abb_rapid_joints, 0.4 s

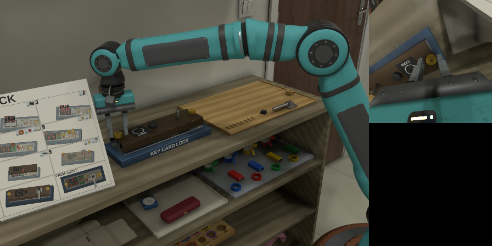R joints -27 23 75 0 82 62, 799 371 86, 0 0 -100, 58 81 0, 33. Base. Camera 32 1051 592, 54 -72 -43, -81 -59 -4
MoveAbsJ [-26.6,23.0,75.4,0.1,81.6,62.4], vmax, fine, tool0;
g_MoveTo 33.1;
Set_base [0.0,0.0,0.0];

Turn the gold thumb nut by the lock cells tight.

MoveAbsJ [-26.7,23.0,75.4,0.0,81.6,11.9], vmax, fine, tool0;
g_MoveTo 32.1;
Set_base [0.0,0.1,0.0];
